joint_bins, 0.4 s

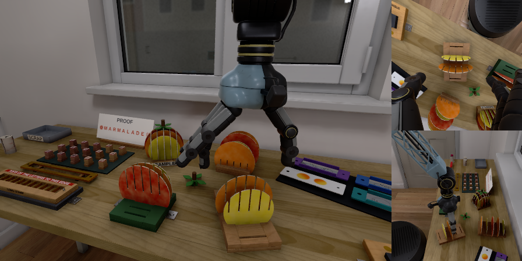R joints 71 43 29 115 -38 33 -102, 455 -435 150, -1 1 -100, 4 100 0, 142, tips 0 -84 176, 30 125 157, 0 81 178, -30 117 163. Torso joints 597. Camera 87 -297 344, 93 -10 -34, -11 -99 0

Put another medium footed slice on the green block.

128 129 127 127 127 127 127 238 128 128 128 128 128 128 128 128 128 128 127 129 128
